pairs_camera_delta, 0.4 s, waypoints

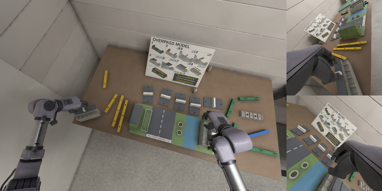R 341 144 719, -4 35 94, 3 -94 35, 24, tips 15 27 124, 22 66 125, 5 66 125, -11 40 66, -27 38 59. L -375 86 795, 0 36 93, -86 47 -18, 30, tips 15 -24 124, 22 -69 126, 5 -70 126, -11 -40 66, -27 -38 60. Base. Head 0 69. Camera 935, 0 -36 -93

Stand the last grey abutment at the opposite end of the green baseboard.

R: position x=-11 y=-5 z=+8 rotation rx=-1.0 ry=+1.1 rz=-2.5 grip=+1 thumb thumb_x=+0 thumb_y=+0 thumb_z=+0 index index_x=+0 index_y=+1 index_z=+0 middle middle_x=+0 middle_y=+1 middle_z=+0 ring ring_x=+0 ring_y=+0 ring_z=-1 little little_x=+0 little_y=+0 little_z=+0 | L: position x=-7 y=-11 z=+13 rotation rx=-0.1 ry=+4.5 rz=+11.2 grip=+1 thumb thumb_x=+0 thumb_y=+0 thumb_z=+0 index index_x=+0 index_y=+0 index_z=+0 middle middle_x=+0 middle_y=+0 middle_z=+0 ring ring_x=+0 ring_y=+1 ring_z=+0 little little_x=+0 little_y=+0 little_z=+0 | base forward=+0 left=+0 turn_left=+0.0 | head pan=-0.1 tilt=+0.0
